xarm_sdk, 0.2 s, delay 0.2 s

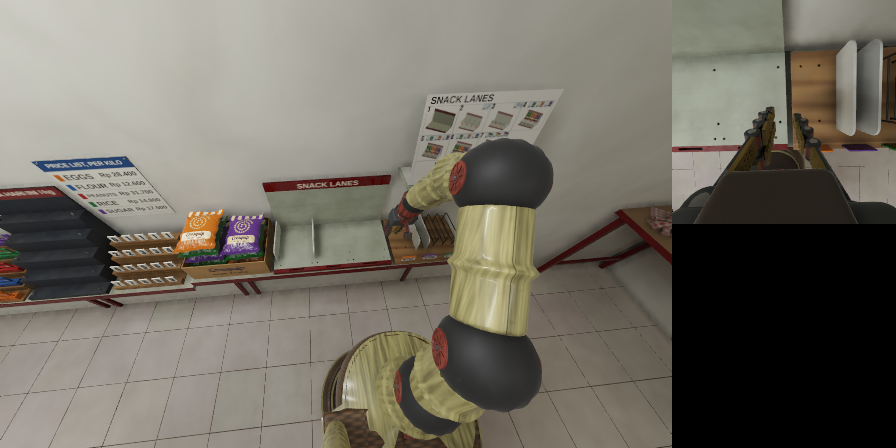R 585 -113 998, 26 2 -97, 0 -100 -2, 29. Base. Head -6 53. Camera 51 183 1790, 60 -6 -80, -10 -100 0
arm.set_servo_cartesian([585.2, -113.3, 997.8, -179.0, -15.2, -0.2])
arm.set_gripper_position(187)
base.move(0.0, 0.0, 0.0)
head.move(-5.7, 52.8)

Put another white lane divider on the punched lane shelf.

arm.set_servo_cartesian([583.5, -215.5, 996.7, -179.6, -15.1, -0.2])
